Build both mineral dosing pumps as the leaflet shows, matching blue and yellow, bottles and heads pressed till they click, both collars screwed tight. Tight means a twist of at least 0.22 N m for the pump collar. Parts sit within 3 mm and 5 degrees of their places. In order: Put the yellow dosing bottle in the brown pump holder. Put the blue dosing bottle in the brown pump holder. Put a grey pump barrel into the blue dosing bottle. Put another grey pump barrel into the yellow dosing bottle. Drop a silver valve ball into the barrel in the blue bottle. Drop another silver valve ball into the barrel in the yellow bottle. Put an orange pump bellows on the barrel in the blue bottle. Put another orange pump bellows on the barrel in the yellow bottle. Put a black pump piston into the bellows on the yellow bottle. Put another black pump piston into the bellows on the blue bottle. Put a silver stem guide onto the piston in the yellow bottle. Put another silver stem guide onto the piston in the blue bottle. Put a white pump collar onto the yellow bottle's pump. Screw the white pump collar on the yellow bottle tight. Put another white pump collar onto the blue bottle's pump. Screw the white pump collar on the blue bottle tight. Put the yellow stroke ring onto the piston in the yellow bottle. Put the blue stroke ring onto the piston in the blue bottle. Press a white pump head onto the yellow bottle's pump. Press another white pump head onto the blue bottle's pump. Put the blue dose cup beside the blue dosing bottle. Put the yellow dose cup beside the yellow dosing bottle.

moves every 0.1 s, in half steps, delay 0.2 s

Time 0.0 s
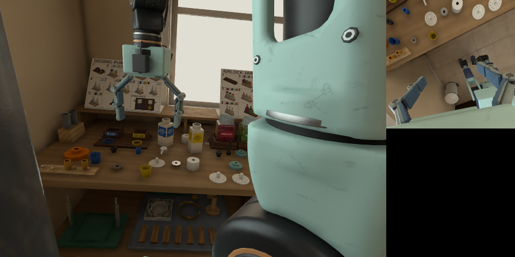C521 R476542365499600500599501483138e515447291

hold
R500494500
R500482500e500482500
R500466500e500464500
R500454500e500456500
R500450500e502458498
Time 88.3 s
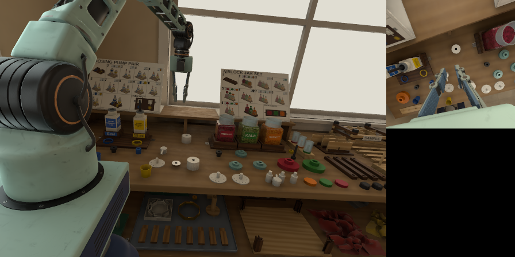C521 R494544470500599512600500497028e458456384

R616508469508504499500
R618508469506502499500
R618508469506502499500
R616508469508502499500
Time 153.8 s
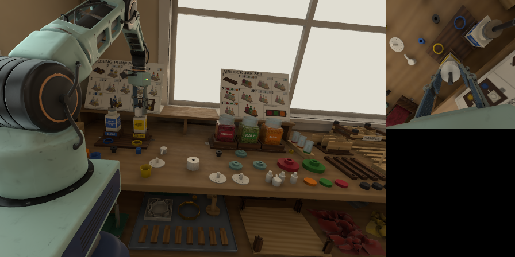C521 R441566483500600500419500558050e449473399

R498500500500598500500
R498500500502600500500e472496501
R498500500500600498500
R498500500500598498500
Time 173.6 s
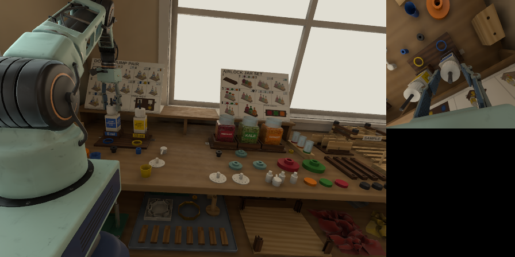C521 R406564482500600500403500523063e433476401

hold
hold
R502500500500500500460
R500500500500500500460
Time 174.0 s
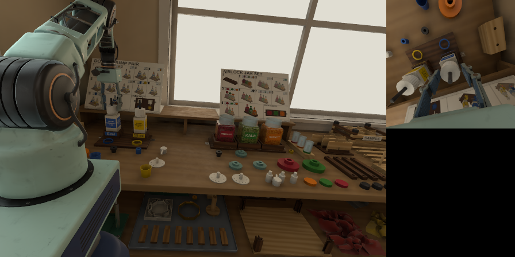C521 R406564482500600500400500509063e434477401

R500500500500500500460
R500500500500500500460
R500500500500500500490
R500500500500500500490
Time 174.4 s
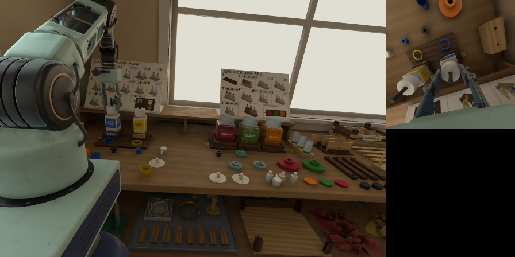C521 R406564482500600500400500509050e434477401

R500500500500506500490
R498500500500530500500
R498500500500560500500
R498500500500582500500
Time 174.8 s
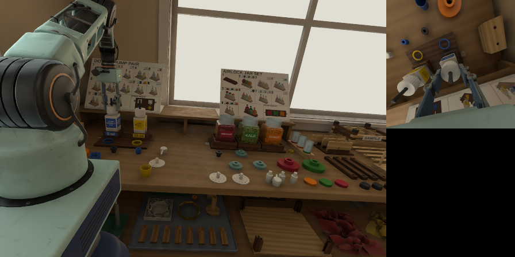C521 R406564482500600500401500513049e434477401

R498500500500594500500
R498500500502598500500
R498500500502600498500
R498500502500602498500
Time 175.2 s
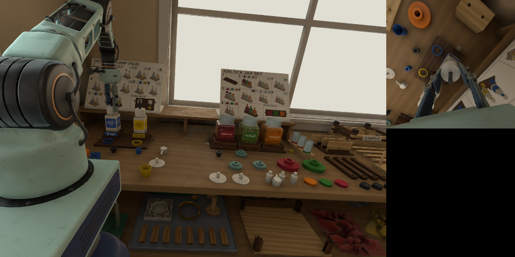C521 R406564482500600500429500570049e432476401

R498500502500600500500
R498500502502600498500
R498500502502600498500
R498500502502602500500
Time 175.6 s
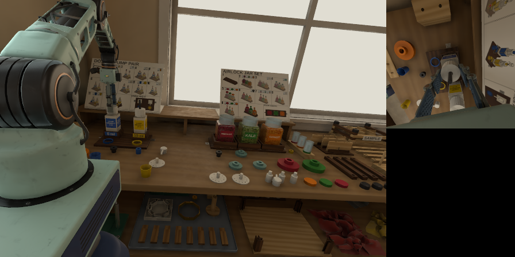C521 R406565482500600500498500600049e428476400

R498500502502602498500e474498495
R498500502502600498500
R498500502502600498500
R500500502502602498500
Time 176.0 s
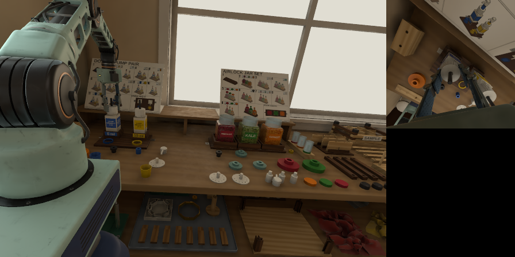C521 R406565482500600499569501573049e424475399

R500500502502600498500
R500500502502602496500
R500500502500600496500
R500500502500600496500
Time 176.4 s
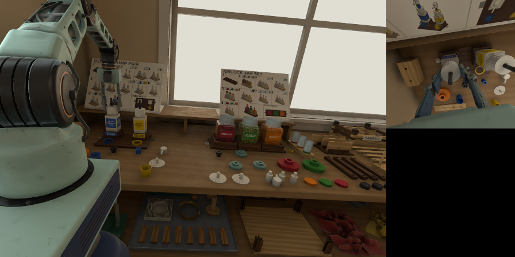C521 R406565482499600500600501504049e420476398

R500500502500602496500
R500500502500602496500
R500500502500600496500
R500500502500600496500
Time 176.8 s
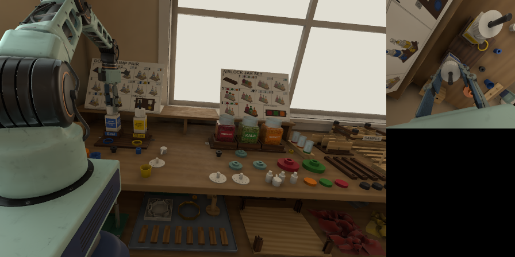C521 R406565482498600500574501432049e417476398

R500500502498600496500
R500498500498600496500e474516499
R500498500498600496500
R500498500498602496500
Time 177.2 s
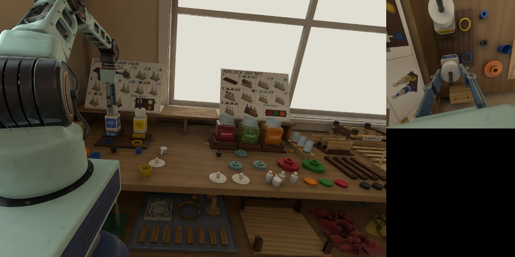C521 R406565482498600501506501400049e413477397

R500498500498600498500
R502498500498590500500
R500498500498580500500
R500498500498546500500
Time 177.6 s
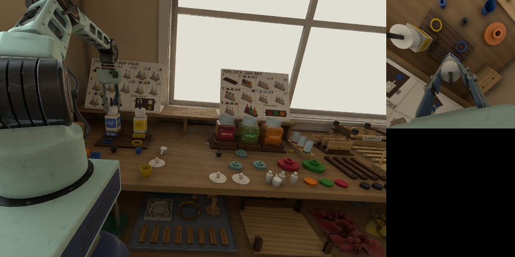C521 R406565483499600501435500424049e409479396

R500498500498516500500
hold
hold
R500498500500500500513
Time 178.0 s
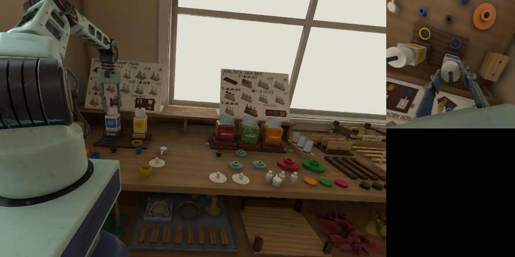C521 R406565483500600500416500446049e407480396

hold
hold
R502502498
R502502498498494500500
